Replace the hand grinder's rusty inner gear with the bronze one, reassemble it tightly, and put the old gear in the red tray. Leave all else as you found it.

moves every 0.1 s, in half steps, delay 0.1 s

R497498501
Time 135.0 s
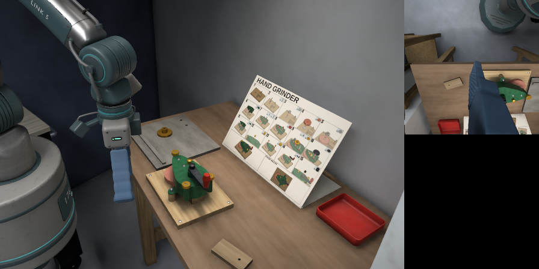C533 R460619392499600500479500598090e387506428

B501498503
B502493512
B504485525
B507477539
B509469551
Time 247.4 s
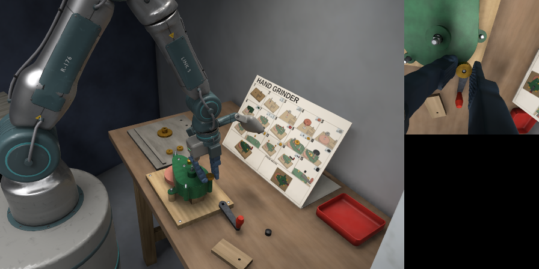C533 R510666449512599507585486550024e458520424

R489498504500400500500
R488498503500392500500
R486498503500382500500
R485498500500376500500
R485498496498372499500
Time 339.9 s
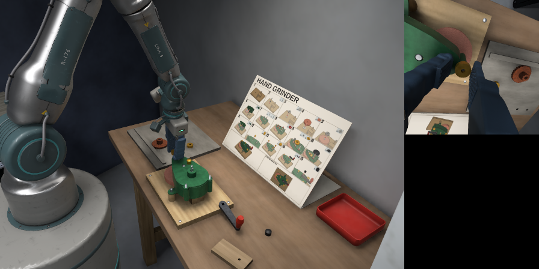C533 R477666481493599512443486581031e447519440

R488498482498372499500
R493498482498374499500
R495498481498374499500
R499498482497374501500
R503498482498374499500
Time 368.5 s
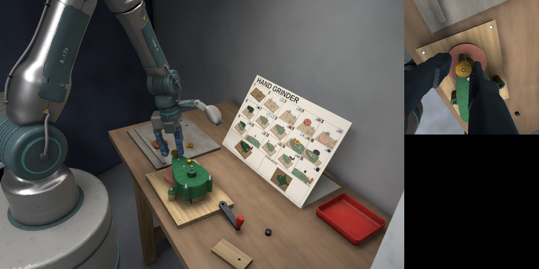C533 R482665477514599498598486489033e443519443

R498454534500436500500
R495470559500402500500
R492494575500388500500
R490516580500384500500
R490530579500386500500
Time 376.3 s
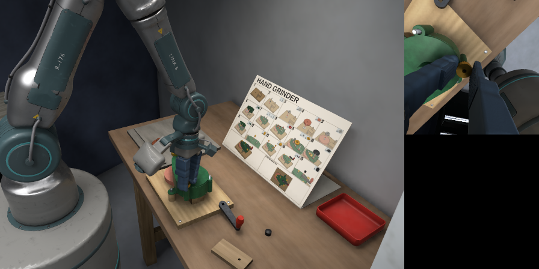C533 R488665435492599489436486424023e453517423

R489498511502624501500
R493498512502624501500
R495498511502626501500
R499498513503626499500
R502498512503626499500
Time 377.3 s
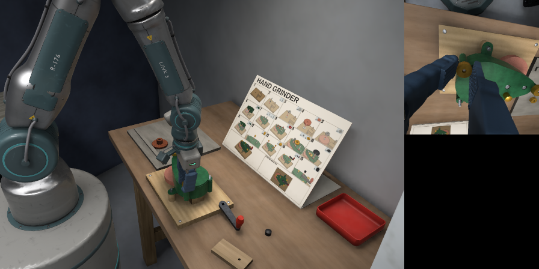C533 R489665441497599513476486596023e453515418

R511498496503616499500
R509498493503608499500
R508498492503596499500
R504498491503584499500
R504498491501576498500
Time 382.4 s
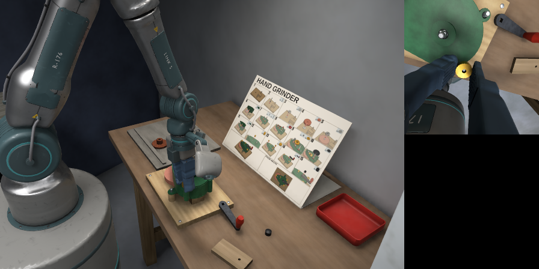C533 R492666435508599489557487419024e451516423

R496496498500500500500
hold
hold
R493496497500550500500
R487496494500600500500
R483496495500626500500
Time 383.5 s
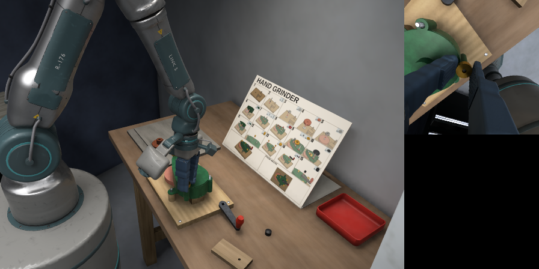C533 R488666435493599489446487417024e454517423

R489496511502628501500
R493496512502628501500
R495496511502626501500
R500496511502626501500
R502496510502626501500
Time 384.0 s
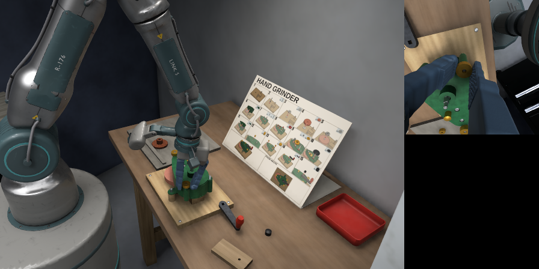C533 R487666438487599501401487511024e455517421

R505496509502628501500
R508496508502628501500
R508496506504628502500
R510496502504626500500
R512496498503624499500
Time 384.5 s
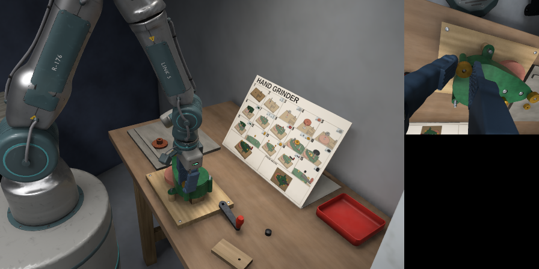C533 R489666441495599512465487593024e454516418

R511496496503616499500
R509496495503608499500
R505496493503596499500
R503496493503584499500
R503496493503576499500
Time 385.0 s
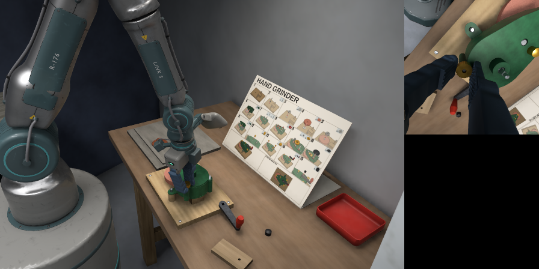C533 R492666440508599511558486581024e451515419

R501496492503572499500
R501496492501572498500
R499496491501572498500
R499496491501572498500
R498496490501576498500
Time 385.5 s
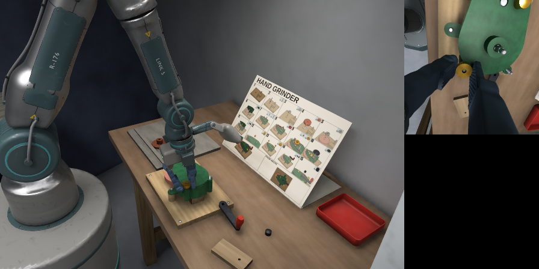C533 R493666438513599504594486530024e450514420

R496498489500582500500
R496498489500586500510
R495498491500566500507
R496496494500532500500
R496498498500508500500
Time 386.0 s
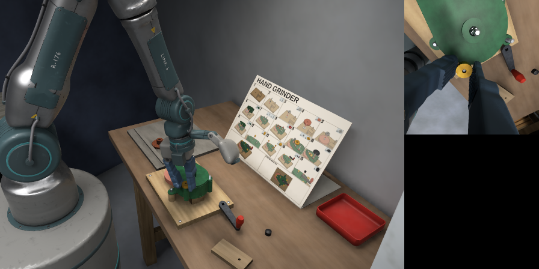C533 R493666436513599495593486465027e450515422

hold
R497498501
hold
hold
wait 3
R500498504500466500500
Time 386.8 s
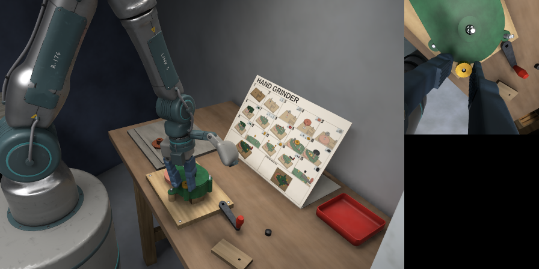C533 R493666436513599495591486462031e450515422

R501496509500432500500
R502496510501414498500
R501496509501418498500
R499498508501424498500
R495498511498426499500
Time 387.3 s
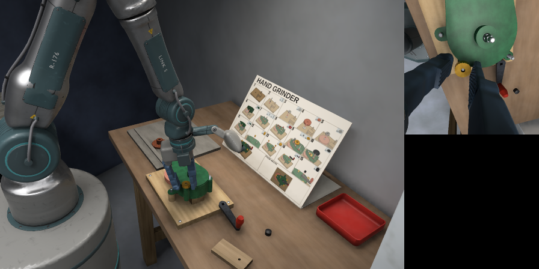C533 R494666438514599502598486511031e450514421

R492498509498426499500
R490498509500424500500
R491498507502424501500
R491498507500422500500
R489496506500412500500
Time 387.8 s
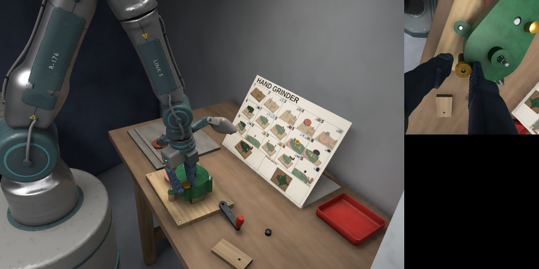C533 R493666440510599510572486568031e451515419

R486496507500402500500
R483496504500390500500
R482498501500380500500
R480498496500376500500
R481498494500374500500
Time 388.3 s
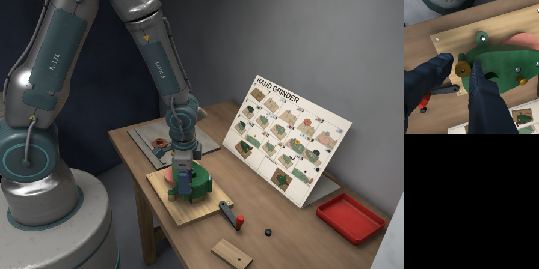C533 R489666441499599514493486599031e453515418

R482498490500374500500
R484500487498374499500
R489500485498374499500
R492498483497374501500
R494498482497374501500
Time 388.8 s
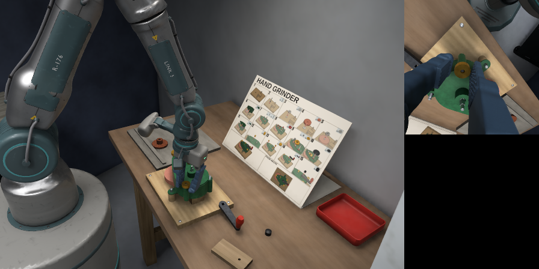C533 R486666439488599506409487539031e454516419

R499498482498374499500
R503498484498374499500
R506496485498376499500
R510498487498376499500
R511498489499376497500
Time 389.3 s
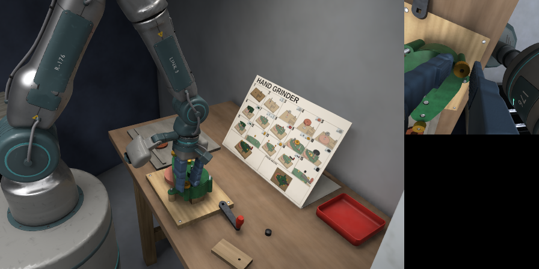C533 R487666435489599492424487436031e454517422

R514498493497374497500
R514496497497374497500
R514496504498374499500
R511498509498378499479
R508498508499416497500
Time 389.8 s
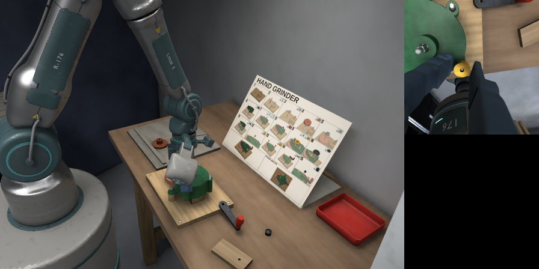C533 R491666433503599487523487404031e452516423

R501498503499462497500
hold
hold
hold
hold
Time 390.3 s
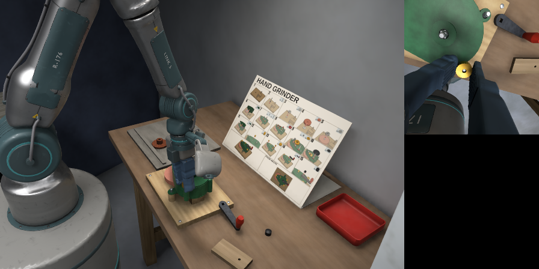C533 R492666435508599488557486419024e451516424

hold
R493498497502550501500
R487498494502598501500
R483498495502626501500
R484498497500626500500
R482498501502626501500
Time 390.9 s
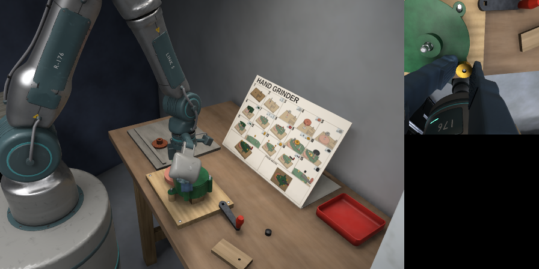C533 R490666434502599487508486401024e452516424

R483498504502626501500
R484498506502626501500
R488498508501626503500
R490498509502626501500
R493498512502626501500
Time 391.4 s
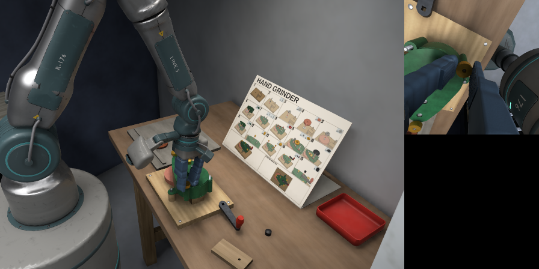C533 R487666436489599493416487448024e455517422

R495498511502628501500
R499498513502628501500
R502498512502626501500
R505498509502626501500
R508498508504626502500
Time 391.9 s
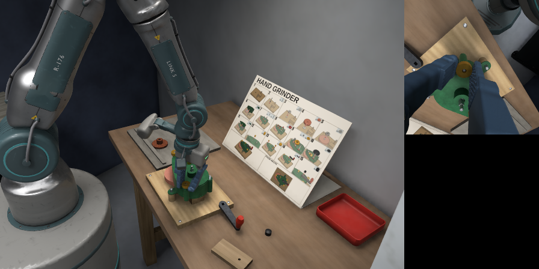C533 R487666439489599507415487552024e455517419

R508498506504628502500
R510498502504628502500
R512498498502626501500
R511498496503618499500
R509498495503610499500
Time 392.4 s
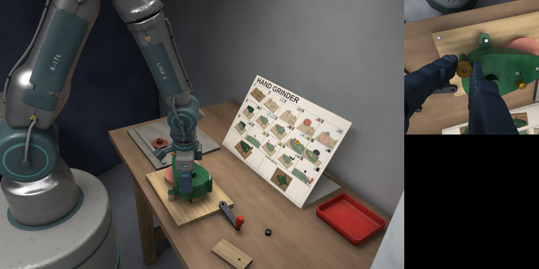C533 R490666441501599513508487599024e453515418

R507498494503598499500
R503498493503584499500
R503498493503576499500
R501498492503572499500
R501498492501570498500
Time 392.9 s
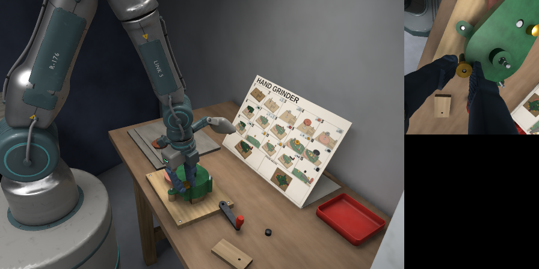C533 R493666439510599508578487561024e451515419

R499498491501570498500
R499498491501570498500
R498498490501574498500
R496498489501580498500
R496498489501586498510
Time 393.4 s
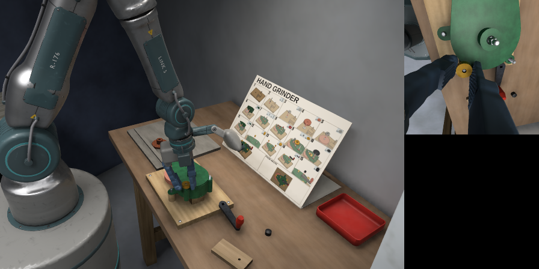C533 R493666438514599501599486504024e450515421

R495498491500566500507
R496498494500532500500
hold
hold
R497498501
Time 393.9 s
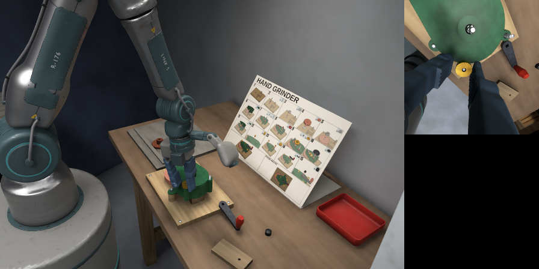C533 R493666436513599495591486461031e450515422

hold
hold
R500496504499466497500
R502496510499432497500
R502496510500414500500
R501496509500418500500
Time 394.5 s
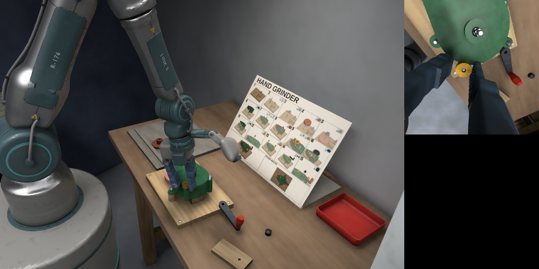C533 R493666437514599498597486483031e450515422

R499496508500424500500
R493498510501426498500
R493498510501426498500
R492498508500426500500
R491498507500424500500
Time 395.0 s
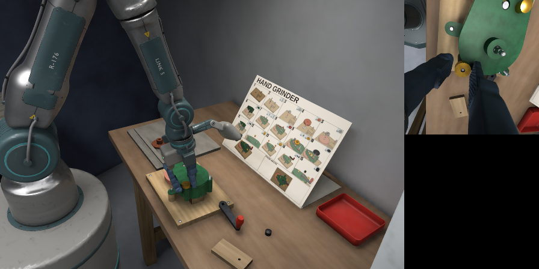C533 R493666439513599507587486547031e451514420

R490498509500420500500
R486498507500412500500
R485496504500402500500
R484496502500392500500
R482498501500380500500
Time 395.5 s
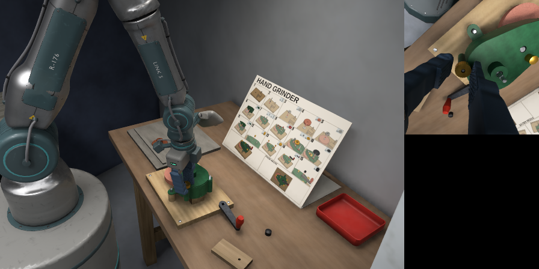C533 R491666441505599513533486593031e452515418

R481500498500374500500
R481498494500374500500
R482496490500374500500
R484498487498374499500
R489498485498374499500
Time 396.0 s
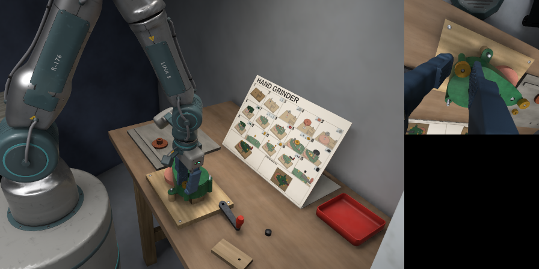C533 R487666440491599511434486574031e454516418

R492498483498374499500
R494498482497374501500
R499498482497376501500
R504498485498376499500
R506498485498374499500
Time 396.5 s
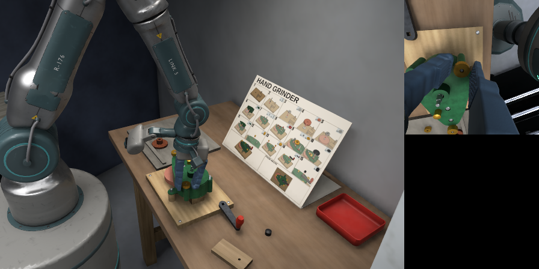C533 R486666436487599497404486474031e455517421

R508498486499374497500
R511498489497376497500
R513498495497376497500
R514498497496374498500
R514498502498374499500
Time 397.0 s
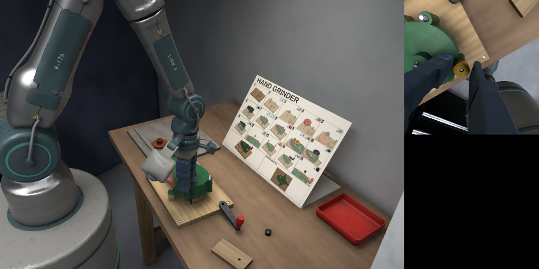C533 R489666433497599487479487403031e453516423

R512498507499378497479
R505498509501416498500
R500498504501462498500
hold
hold
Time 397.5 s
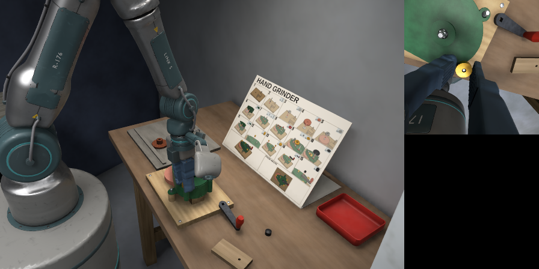C533 R492666435508599489557487419024e451516423

hold
hold
R498496499500500500500
hold
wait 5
R493496495500550500500
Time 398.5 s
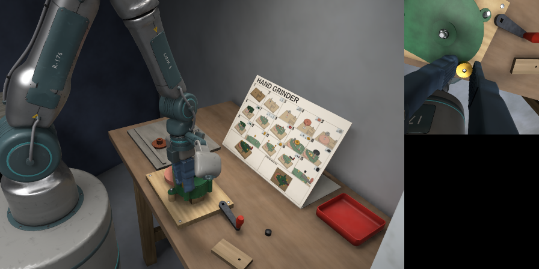C533 R492666435508599489557486419023e451516423

R487496494500598500500
R485496496500626500500
R484496497502626501500
R485496500502628501500
R486496503501628503500
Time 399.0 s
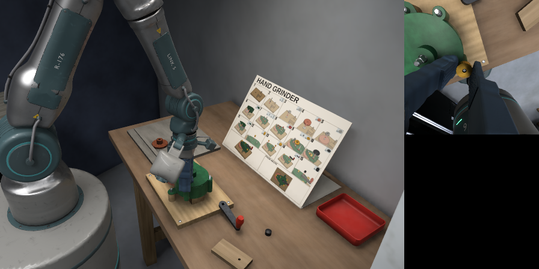C533 R489666434498599487476487404023e453516424

R487496505501628503500
R488496508501626503500
R492496509500626500500
R493496510501628503500
R495496511501628503500
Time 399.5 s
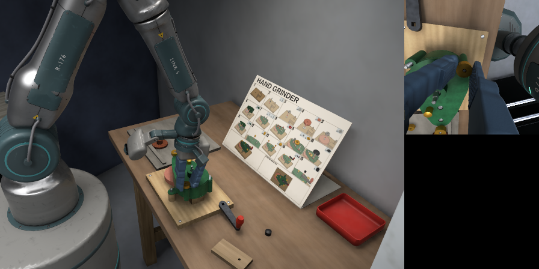C533 R487666437488599497403487478023e455517422

R499496513502628501500
R502496512502628501500
R504496511502628501500
R508496508502628501500
R508496506502626501500
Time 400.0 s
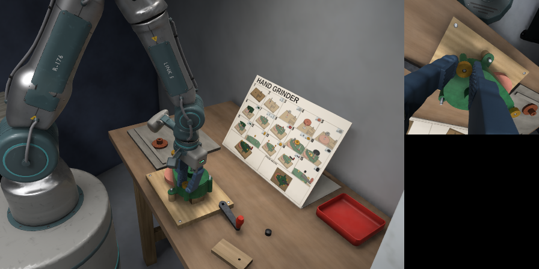C533 R488666440492599511437487576023e455516419

R510496502502626501500
R511496500504626502500
R511496496504620500500
R509496495503612499500
R507496494500598500500
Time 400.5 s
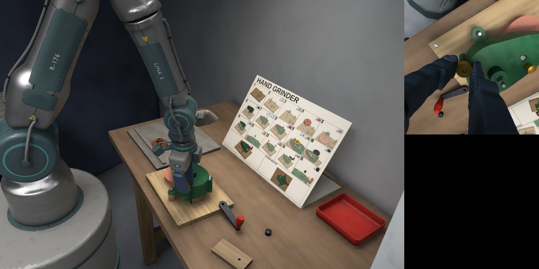C533 R491666441505599513537486592023e453515418

R505496493500584500500
R503496493503576499500
R503496493503572499500
R501496492501572498500
R501496492500572500500
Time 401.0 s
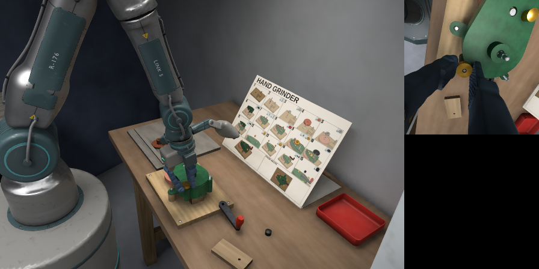C533 R493666439512599507588486546023e451515419

R499496491500574500500
R499496491502578501500
R498496490500584500500
R496496489500586500510
R497496492500562500507
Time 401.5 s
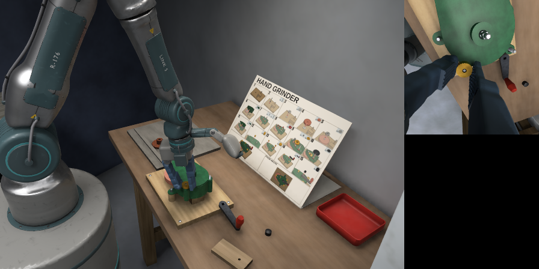C533 R493666437514599497597486481023e450515421

R498496495500530500500
hold
R496498500500500500500
R497500501
hold
